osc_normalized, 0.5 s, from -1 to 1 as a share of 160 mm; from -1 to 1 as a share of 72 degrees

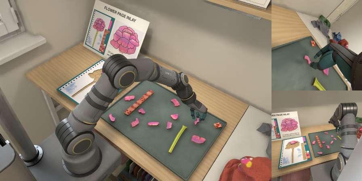R 523 -239 44, 0 -4 -100, 20 -98 4, 8, tips 13 25 105, 13 54 105, 6 37 62. Base. Camera -141 -419 845, 55 44 -71, 64 -77 1

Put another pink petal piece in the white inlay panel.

[-0.007, -0.004, -0.134, 0.000, 0.000, 0.000, 0.80, 0.000, 0.000, 0.000, 0.000, -0.006, 0.000, 0.000, 0.000, 0.000, 0.000, 0.000, 0.000]
